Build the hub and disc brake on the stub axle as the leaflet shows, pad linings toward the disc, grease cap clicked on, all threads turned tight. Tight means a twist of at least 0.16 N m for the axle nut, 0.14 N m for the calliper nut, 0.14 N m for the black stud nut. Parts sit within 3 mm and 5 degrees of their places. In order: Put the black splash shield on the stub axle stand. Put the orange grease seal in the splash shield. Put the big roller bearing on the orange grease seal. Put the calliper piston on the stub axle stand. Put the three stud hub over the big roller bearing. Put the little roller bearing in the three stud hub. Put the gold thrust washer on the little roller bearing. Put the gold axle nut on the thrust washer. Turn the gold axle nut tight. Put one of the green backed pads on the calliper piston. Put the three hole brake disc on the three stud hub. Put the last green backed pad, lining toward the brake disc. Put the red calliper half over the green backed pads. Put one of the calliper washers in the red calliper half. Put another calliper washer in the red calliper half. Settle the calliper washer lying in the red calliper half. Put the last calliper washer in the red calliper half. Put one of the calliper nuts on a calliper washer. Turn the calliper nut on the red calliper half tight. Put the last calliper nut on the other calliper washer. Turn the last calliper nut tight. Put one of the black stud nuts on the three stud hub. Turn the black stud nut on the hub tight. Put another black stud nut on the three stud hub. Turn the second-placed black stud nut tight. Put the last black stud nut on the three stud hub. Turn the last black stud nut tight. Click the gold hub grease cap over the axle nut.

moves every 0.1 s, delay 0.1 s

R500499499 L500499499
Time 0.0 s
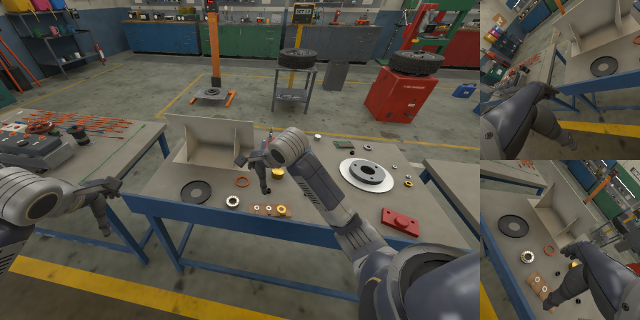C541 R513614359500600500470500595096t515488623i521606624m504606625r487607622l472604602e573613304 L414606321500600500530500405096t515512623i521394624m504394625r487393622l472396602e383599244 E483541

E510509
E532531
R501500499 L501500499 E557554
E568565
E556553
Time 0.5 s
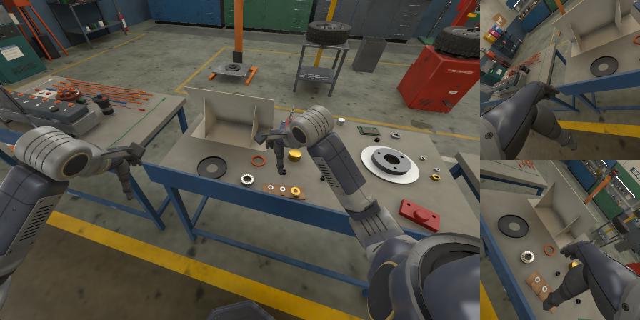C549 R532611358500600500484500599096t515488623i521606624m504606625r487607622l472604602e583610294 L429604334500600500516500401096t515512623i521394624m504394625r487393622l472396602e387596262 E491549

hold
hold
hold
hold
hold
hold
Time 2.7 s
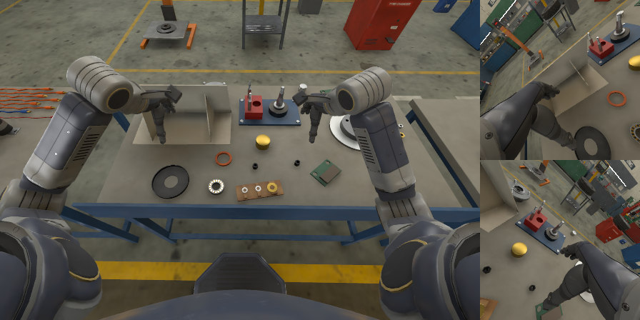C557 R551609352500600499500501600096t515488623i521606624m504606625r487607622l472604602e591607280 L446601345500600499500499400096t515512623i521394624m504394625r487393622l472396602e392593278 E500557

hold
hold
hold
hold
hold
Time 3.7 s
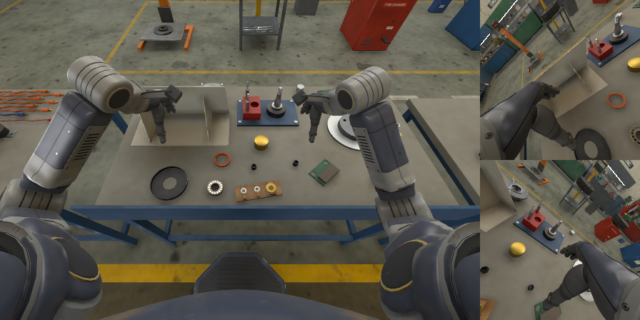C557 R551609353500600500500500600096t515488623i521606624m504606625r487607622l472604602e592607282 L446601346500600500500500400096t515512623i521394624m504394625r487393622l472396602e393593282 E500557

R500500500i496500500m500453483r500460494l502476507
Ri495500500m502445459r502440468l506444494
Rm503462455r503450451l507440465
Ri498500500m502486468r503477455l504464454
Rl501492468
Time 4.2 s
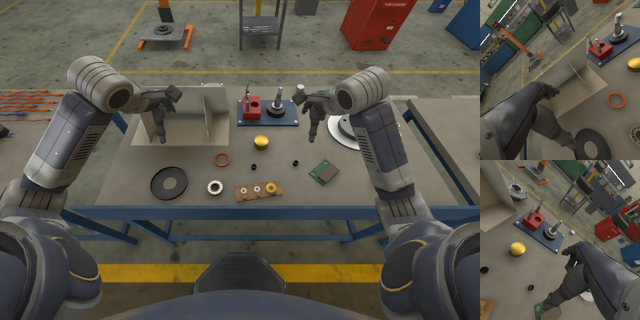C557 R551609353500600500500500600071t515488623i516604624m506545582r490541582l478540584e592607282 L446601346500600500500500400096t515512623i521394624m504394625r487393622l472396602e393593281 E500557

Rl500501486
Rr500500497l501501494
Lm500503500
Li498500500m500520498r500513502l500503502
Li496500500m500547483r500546492l502524507
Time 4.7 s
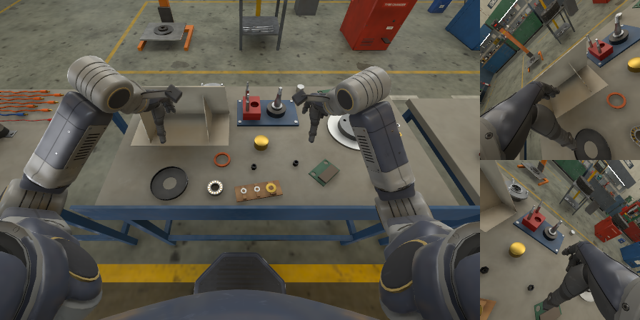C557 R551609353500600500500500600072t515488623i515606624m506544575r490540567l479539560e592607282 L446601346500600500500500400096t515512623i521394624m504396625r487394622l472396602e393593282 E500557

Li495500500m502555459r502561468l506556494
Lm502538455r503548450l507560465
Li498500500m502514468r502520455l504536454
Ll501508468
Lr500500492l500499486
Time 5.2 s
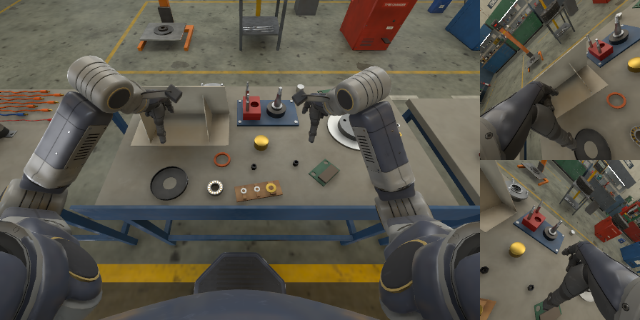C557 R551609353500600500500500600072t515488623i515606624m506544575r490540567l479539559e592607282 L446601346500600500501500400071t515512623i516395624m506456576r490460571l478462568e393593282 E500557

Rt500502500i500499500 L500500499t500499500i500502500r500499498l501499494
R494502498500498500500t500510501i500491501 L497506497500503500500t500490501i500510501l501500497
R486505496500495500500t500513501i500488501 L491514494500508500500t500486501i500513501r500500499
R473511493500491500500t500515501i500485501 L484525489501516499500t500485501i500515501
R461516491501486501500t500513500i500486500 L478534486501524499500t500487500i500514500
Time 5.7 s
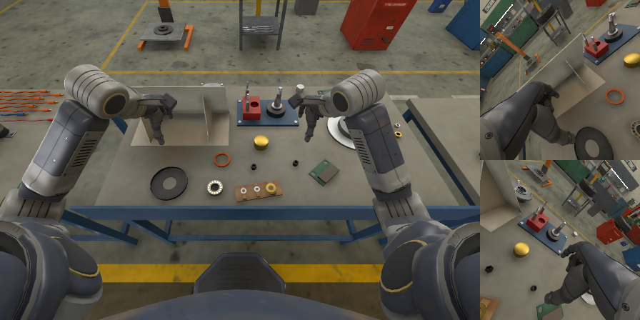C557 R547611352500600500495500600055t515499624i515595625m506544575r490540567l479539559e590608282 L443605344500600500492500400054t515501624i515407625m506456574r490460566l479461560e392596277 E500557

R451520490501480501500t500513500i500487500 L476538484501529499500t500487500i500513500
R445522489501475501500t500514500i500487500e488508499 L476539485502533499500t500487500i500512500e502519452
R443524489501471501500t500512500i500487500e490506501 L477538486502534498500t500488500i500512500
R444524489501470502500t500510500i500488500e489504503 L478537486502534498500t500490500i500512500
R445524489501469502500t500508500i500489500e488502506 L478537486502535499500t500491500i500511500
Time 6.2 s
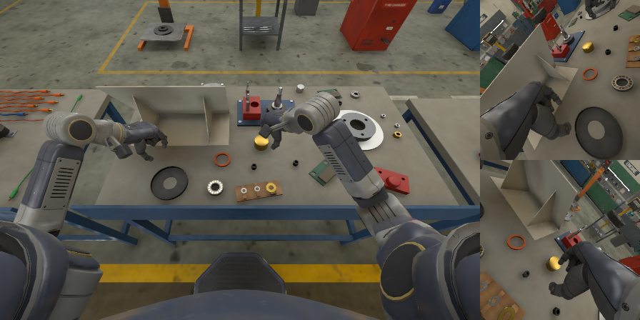C557 R519622347499600501452499588024t515519624i515573625m506544574r490540567l479539559e584613282 L431626337504600501439503421024t515481624i516427625m506456574r490460566l479461560e392608252 E500557

R446523489501468502500t500509500i500496500e487500510 L477537485502535500500t500491500i500504500
R446523489501468502500t500509500i500495500e486497515 L476538485502533499500t500491500i500505500
R446522489502468502500t500504500i500496500 L476539485502531499500t500494498i500508498m500500499l500500499
R445523489502468502500i500498500 L480533487502525500500t500501500i500501500m500501500l501500500
R445523489501469502500t501514496i502486496m500500498r500501498l500500499 L485524490501516500500t501492498i501507498m500500499l500500499
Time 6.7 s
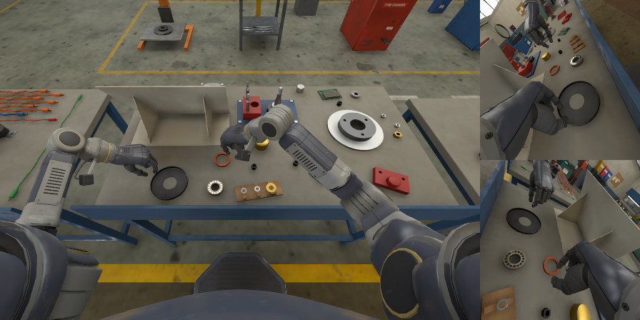C557 R489635341496600500411496546009t515530625i516563625m506544574r490540567l479539559e577612289 L418647329507600501405507469006t515469624i516439624m506456574r490460566l479461559e392608248 E500557

R444523489501470502500t500502499i500497499m500499500r500500499l500499500 L492514494500509500500t502476491i504522491m500500497r500499498l500500498
R443523489502471502500t501512496i502488496m500500498r500500498l500500499 L498505497t499499501i499499501m500500501r500499500l500500501
R446521490502475502500t499494502i498507502m500500501r500500501l500500501 Lt501493498i501506498m500500499r500500499l501500500
R452519491501480502500 Lt499509503i498490503m500500502r500500501l500500501
R462515492501485502500e463488510
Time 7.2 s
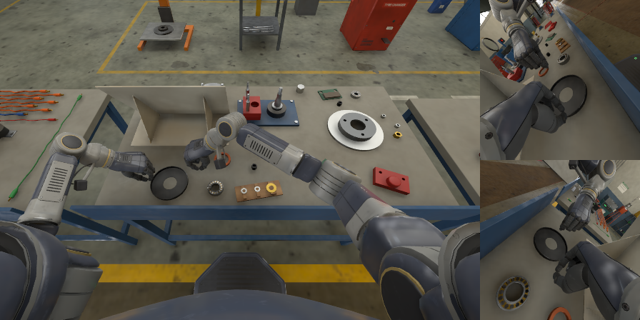C557 R459648335494600499400494496000t515536623i516557624m506544574r490540565l479539559e557606301 L415652327507600501402507480000t516460622i517447623m506457573r490460565l479461559e392608250 E500557

R474510494501490501500 Lr500500501
R487504497i500501500
R496501499500499501500
hold
R501499499
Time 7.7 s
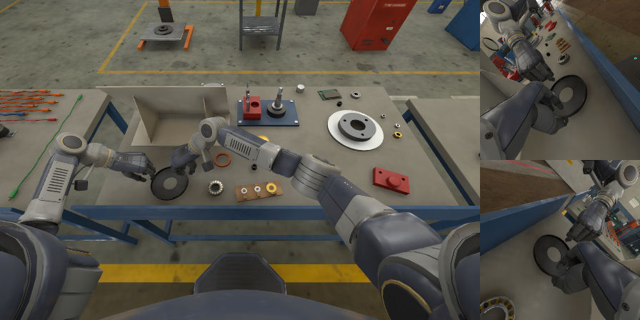C557 R449653333493600499402493483006t515531625i515562625m506544574r490540566l479539560e545602303 L415653327507600501402507480006t515469624i515438625m506456574r490460566l478461559e392608250 E500557

hold
hold
hold
R502498498 L501498498
hold
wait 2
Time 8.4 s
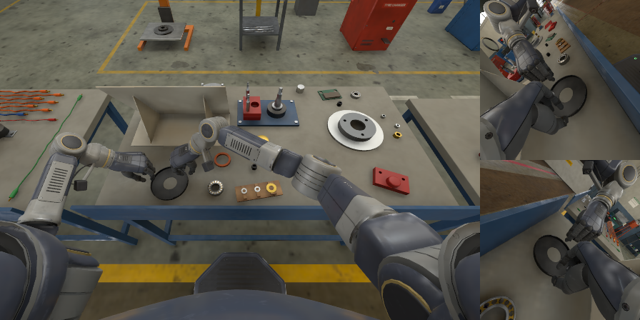C557 R449652333493600499402493483007t515531625i516562625m506544574r490540566l479539560e545603303 L415652327507600501402507480006t515469624i515438625m506456574r490460566l478461559e392608249 E500557

R501507497 L501507496
R501515495 L502515494
R501519495 L502518495
R500517498 L501517497
R501510499 L500510499
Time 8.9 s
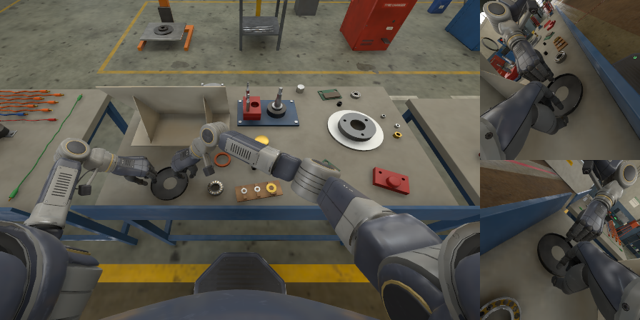C557 R449658332493600499402493483007t515531625i516562625m506544574r490540566l479539560e545605302 L416658326507600501402507480006t515469624i515438625m506456574r490460566l478461559e394610248 E500557

hold
hold
hold
Rt500504500i500497500 Lt500497500i500503500
Rt500505500i500496500 Lt500496500i500504500
Ri500496500 Li500505500
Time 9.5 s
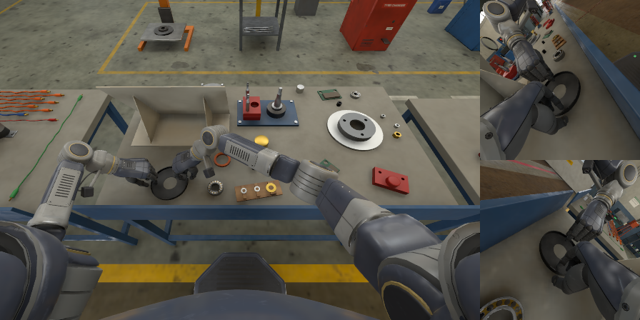C557 R449660332493600499402493483005t515532624i516562625m506544574r490540566l479539560e544605302 L415660326507600501402507480005t515468624i515438625m506456574r490460566l478461559e394610249 E500557

R500503499t500505500i501496500 Lt500496500i501505500
Rt500505500i501496500 L500503499t500496500i501505500
Rt500505500i501495500 Lt500496500i501506500
Rt500505500i500495500 L500504499500500501500t500496500i501507499
Rt500504500i500495500 Lt500496499i501508498
